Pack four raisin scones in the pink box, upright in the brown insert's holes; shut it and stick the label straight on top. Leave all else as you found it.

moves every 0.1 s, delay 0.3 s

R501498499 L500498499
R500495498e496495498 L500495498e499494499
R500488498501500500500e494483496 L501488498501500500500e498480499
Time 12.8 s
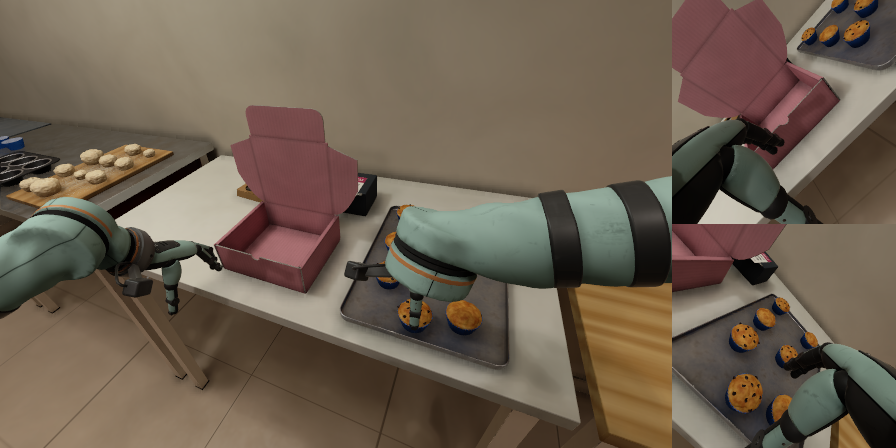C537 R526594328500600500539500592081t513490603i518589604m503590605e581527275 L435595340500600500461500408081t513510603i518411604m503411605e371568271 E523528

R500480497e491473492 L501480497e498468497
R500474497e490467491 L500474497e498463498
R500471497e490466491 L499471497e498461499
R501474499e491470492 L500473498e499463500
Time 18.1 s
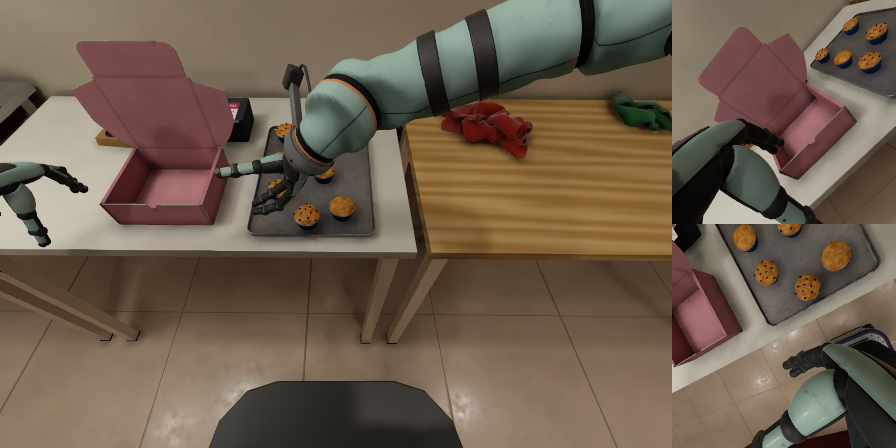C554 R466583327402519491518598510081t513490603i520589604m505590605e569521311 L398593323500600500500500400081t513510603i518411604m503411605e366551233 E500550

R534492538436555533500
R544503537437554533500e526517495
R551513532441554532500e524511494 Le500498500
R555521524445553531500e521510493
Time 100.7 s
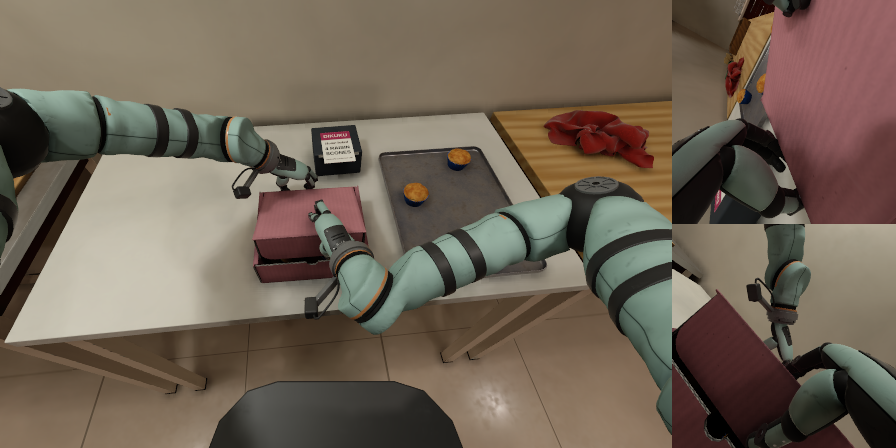C554 R494620331481585550470447579066t512501606i520578607m505580605e579577309 L478632370496597523401500483030t513482604i518439605m503440605e417549311 E500550

R500500498481500493500 Li500500501
R500501497483500493500
R501503496484500494500t500502500
R501503496484500494500t500503500m500499500
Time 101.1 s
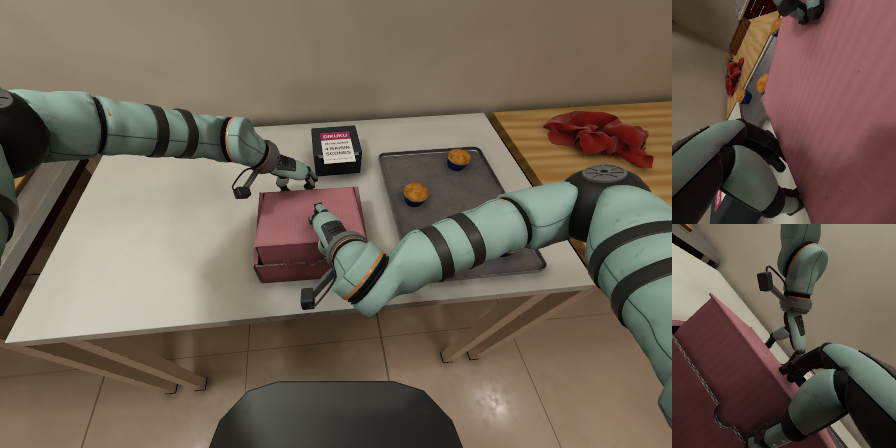C554 R494621330488594532467465588066t513502606i520580607m505580605e578574311 L478632370496597523401500483030t513482604i518439605m503440605e417549312 E500550

R500503498484500494500t500503500i500500499
R500504499485500495500t500504500i500499500m500498500e493487504
R500504499488500496500t500505500i500498500m500497500
R500503499492500497500t500505500i500498499m500496500
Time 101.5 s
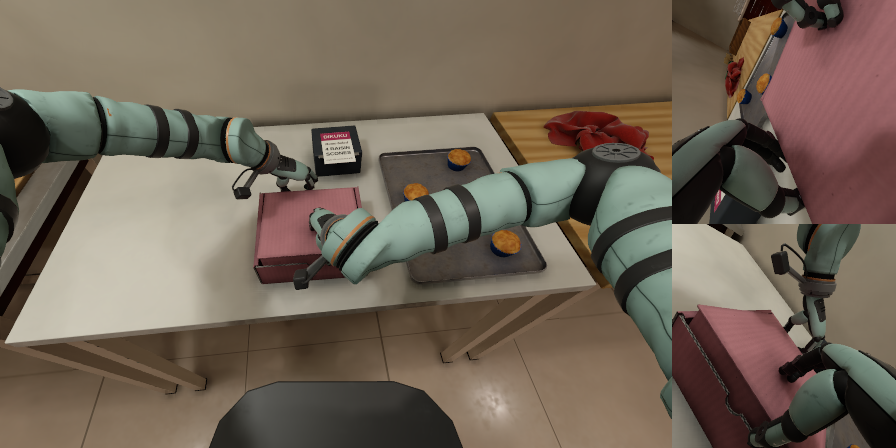C554 R494623328497600508465491593063t513505606i520580607m505580605e577567312 L478632370496597523401500483030t513482604i518439606m503440605e417549311 E500550

R500501499496500498500t500506499i500498499m500495500
Rt500506499i500497499m500495500
Rt500488499i501506497m500502500
Ri501506496
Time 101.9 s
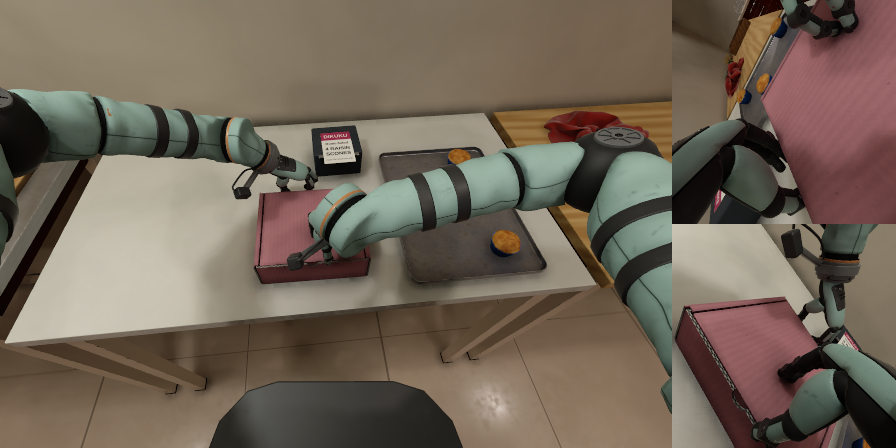C554 R494625328503600493465508593055t513510606i519576608m505578605e575563314 L478632370496597523401500484030t513482604i518439606m503440605e417549311 E500550

hold
Ri500501498 Li500500499
R500497499t500497500i500500501m500504501 L500497499t500502500i500498499m500498500
R502484500t500497500m500506501 L500485500
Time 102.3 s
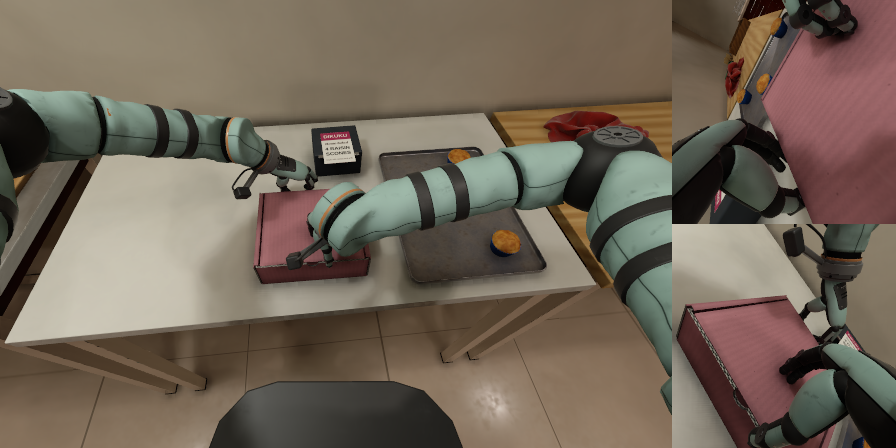C554 R494625328503600492465508593064t513502605i520581605m505578605e574563314 L478632370496597523401500484030t513482604i518439606m503440605e417549311 E500550

R505470501500499500500t500502500i500492501m500498500 L501470502m500498500
R518468505501495501500t500508500i500488501m500489500 L503463504502495498500
R533473511501491501500t500511500i500488500 L507463504504489495500t500498500i500501500m500503500
R543482515501489501500t500510500i500495500m500494500 L512473504506484492500t500495500i500504500m500505500
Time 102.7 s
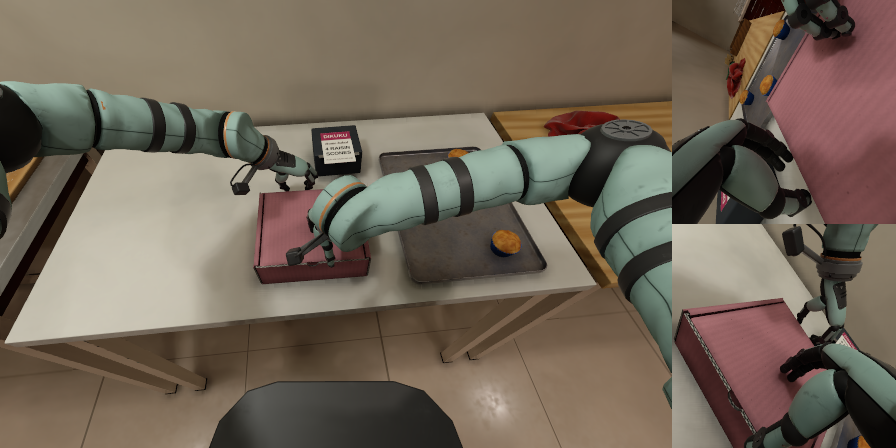C554 R495620328503600492465508593072t513497605i520581605m505582606e575561314 L478628370496597523401500484033t513483604i518438605m503438605e417547311 E500550

R547490517502488501500t500503500i500497500m500495500 L516486503507480490500m500505500
R549494518502487501500t500503500 L517494503508478488500t500496500i500504500
R549494519502487501500t500504500i500496500m500496499 L516497504509476487500i500501500e540481503
R548494518502487501500t500499500i500499500m500499500 L515498504510474487500t501489498i500506499m500504499e531496504
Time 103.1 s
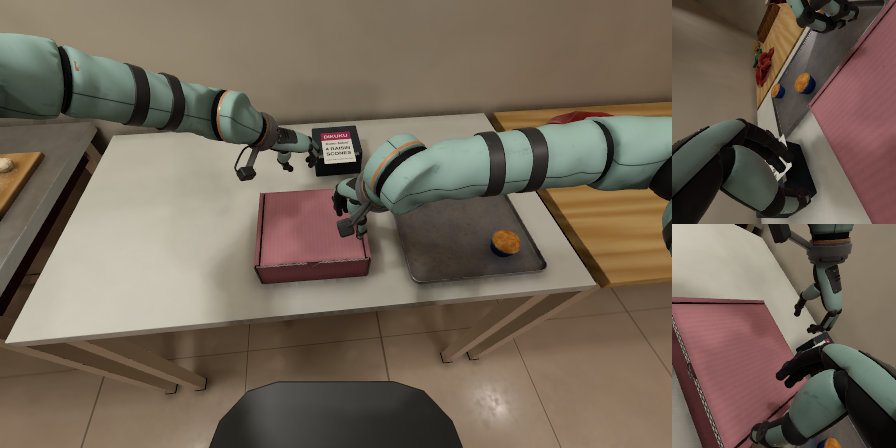C554 R509611334502600495452506588049t513508605i520569605m505571606e591554310 L482615373500595530407511465028t513481604i518440605m503441605e418534310 E500550

R546493517502487501500t500503500i500498500m500498500 L514500504510474488500t499500500i500500501m500501500e517512506
R545493518502487501500t499500500i500501500m500501500 L514502503510474488500t500492498i500505499m500503499e504528508
R542494517501487500500 L514503503510473487500t499504501i500499501m500499501e503536509
R532495513501490500500 L514502504510473487500m500499500
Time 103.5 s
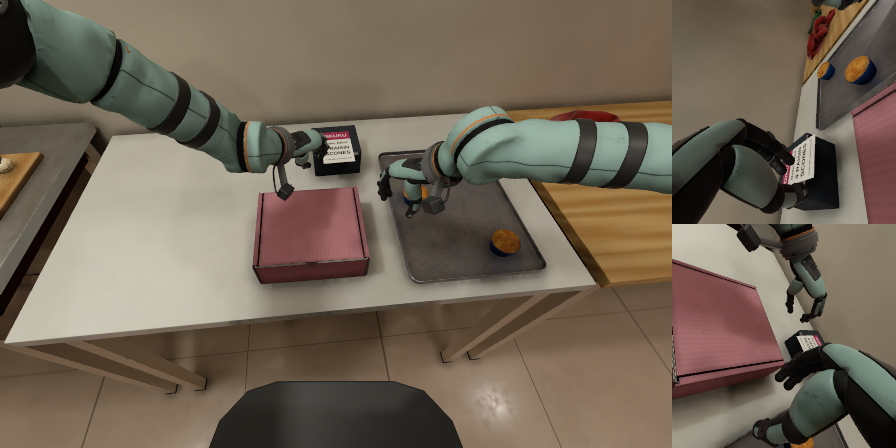C554 R531609342501600498436502576044t513510605i520567605m505568605e610552297 L489614376505590543430534437017t514474604i518444605m503444605e432525311 E500550

R521497508501494500500i500501500 L516504505510474487500
R511497504 L517506506511474487500m500499500
R502498500 L516509506510475488500e531547501
L512515507508480490500e531542497
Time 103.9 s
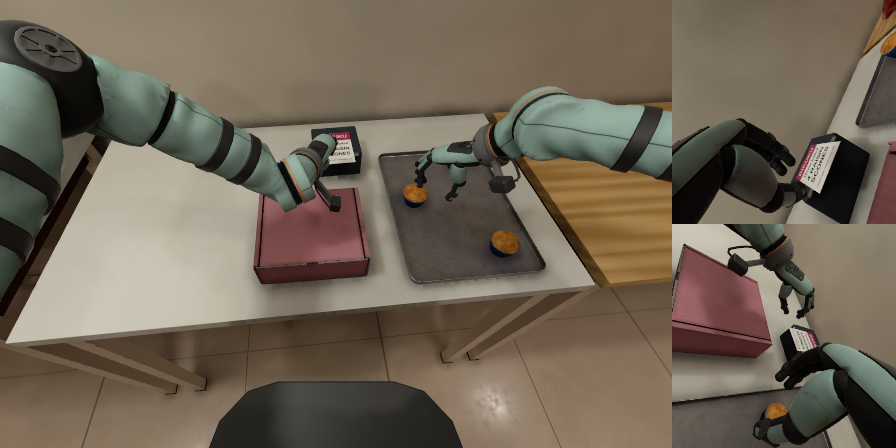C554 R547607350500600499424500565044t512511605i520567605m505568605e619549287 L495615379501582557468554422020t513476604i518444606m503444605e436539315 E500550

L509520509506485492500e524543493
L504514506504492495500
hold
hold
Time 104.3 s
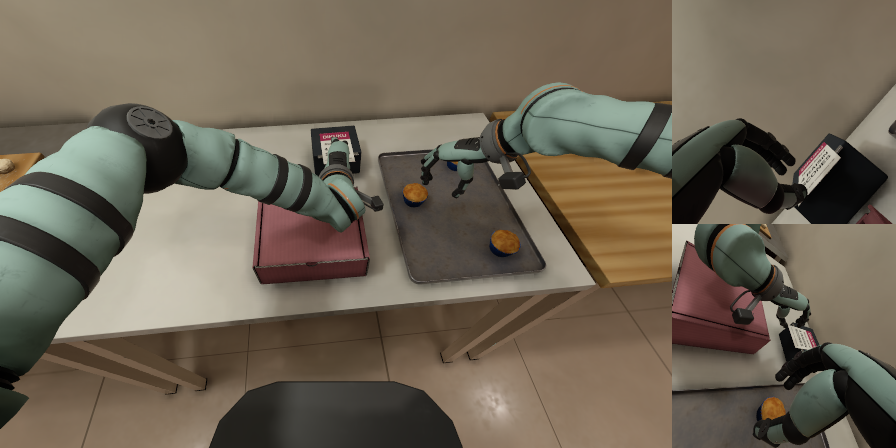C554 R549607350500600500423500564045t512511605i520568605m505568605e619549286 L502621382492575566504566425021t512477605i518443606m503444605e448557315 E500550

hold
hold
hold
hold
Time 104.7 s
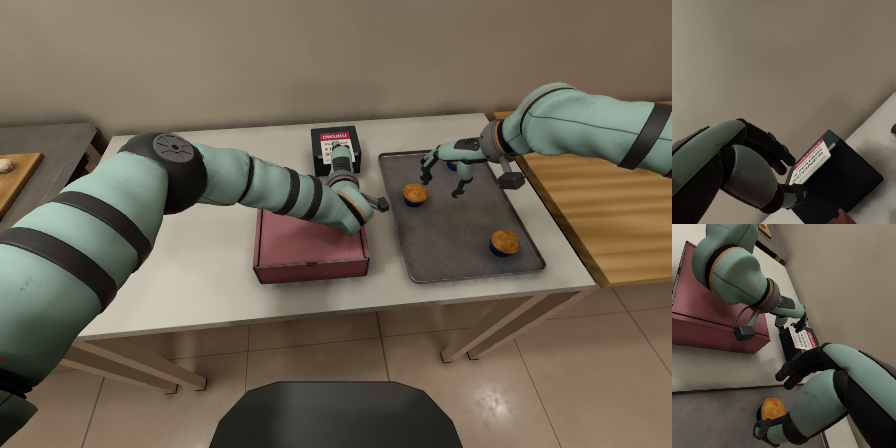C554 R549607350500600500423500564045t512511605i520568605m505568605e619549286 L502624383492574567509568427021t512477605i518443606m503444605e451564314 E500550

R498499499 L499498500
hold
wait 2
L499502503
L499506507e504512497
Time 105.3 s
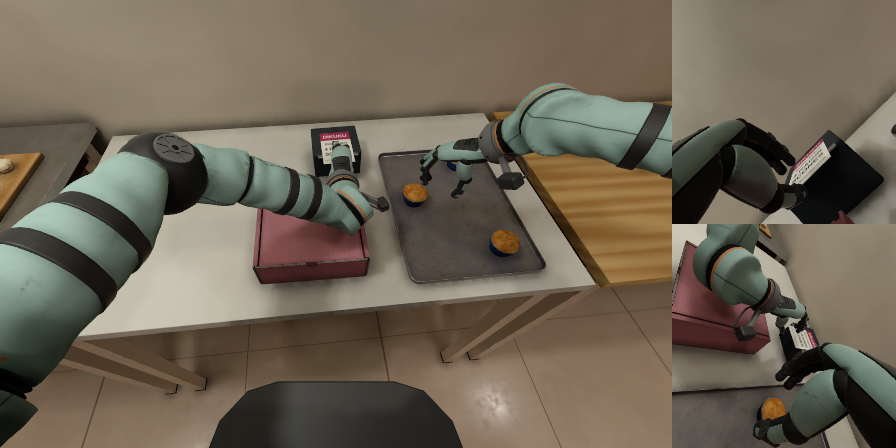C554 R549607350500600500423500564045t512511605i520568605m505568605e619549286 L502624384492574567509568427021t512477605i518443606m503444605e451564314 E500550

L500507508e505515497
L499507509t500497500i500504500m500503500e505514496
L498504510t500494500i500507500m500505500e504513497
L497501510m500505500e503511497
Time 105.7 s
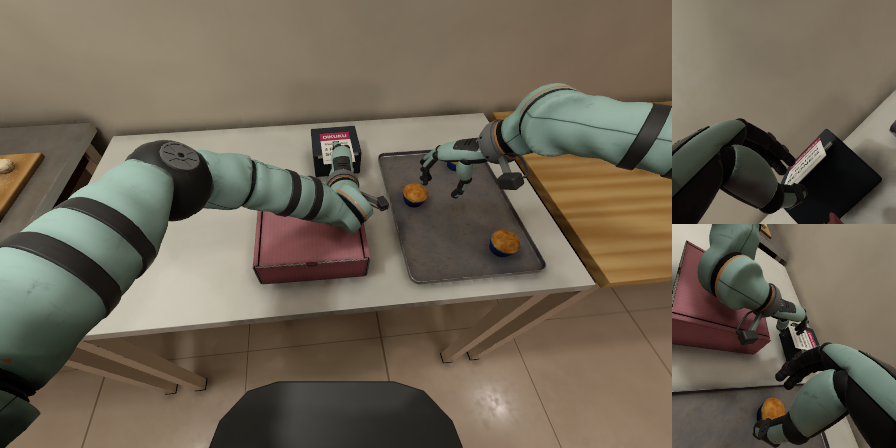C554 R549607350500600500423500564045t512511605i520568605m505568605e619549287 L502626386491574567509568427021t512477605i518443606m503444605e452567313 E500550

L498500506t500495500i500507500m500505500e502508498
Lt500495500i500507500m500505500
L499498499t500495500i500502499m500503500
Lt500494500m500500499
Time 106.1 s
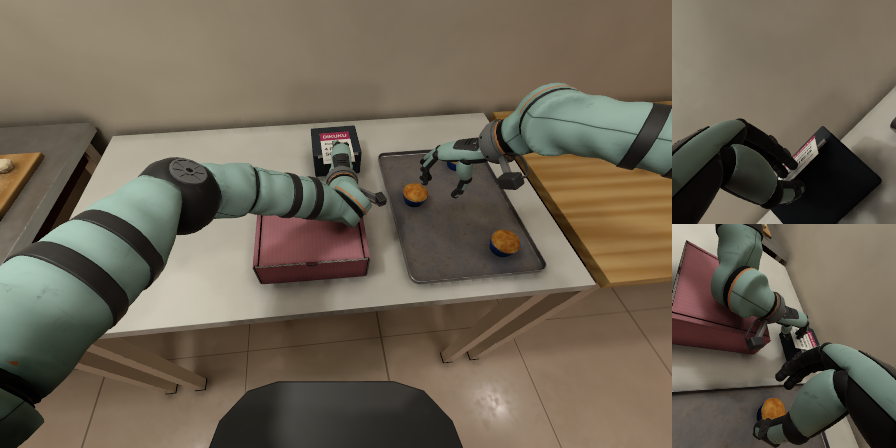C554 R549607350500600500423500564045t512511605i520568605m505568605e619549286 L502628391491574567509568427011t512472605i518450606m503448605e453572312 E500550

L499498499t501495498i499506498m500502499
L499493494t501491497i499509498m500504499
L500485489t501491497i499510498m500504499
L501474483t500495498i499511497m500504499
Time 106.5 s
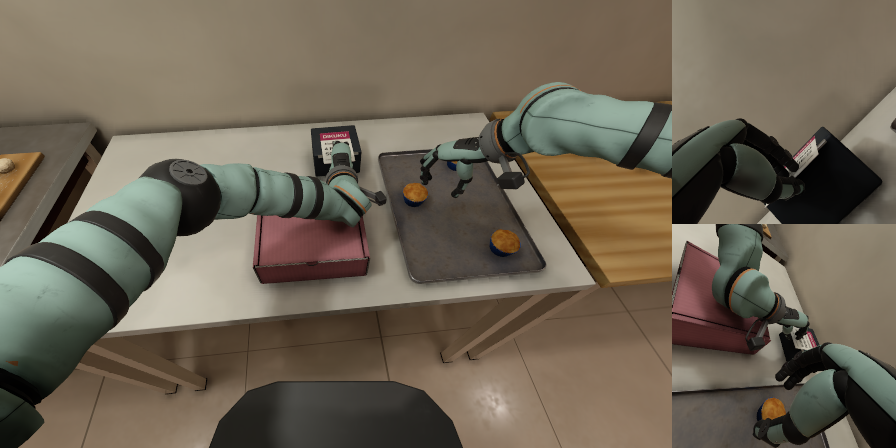C554 R549607350500600500423500564045t512511605i520568605m505568605e619549287 L502628391492573567509568427007t512471606i518452605m503450605e453572312 E500550

L501461479t500495498e484478507
L499454478t500494498m500503499e484474506
L496455476501500500500t501492497i500507497e480476504
L489468467502500501500e476487502
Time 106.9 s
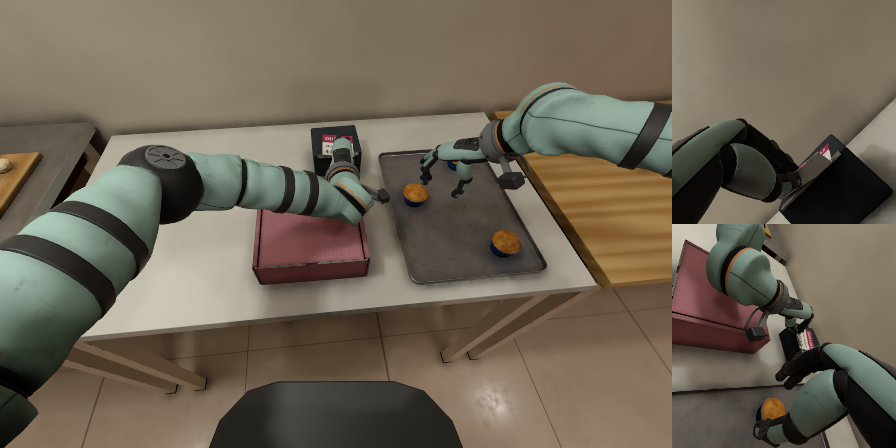C554 R549607350500600500423500564045t512511605i520568605m505568605e619549286 L503620386492574567509568427000t513465604i517457605m503453605e449568312 E500550

L483482457503500501500
L479492452504501500500e466524494
L478497450504501500500e463542487
L477498450504501501500e466552480
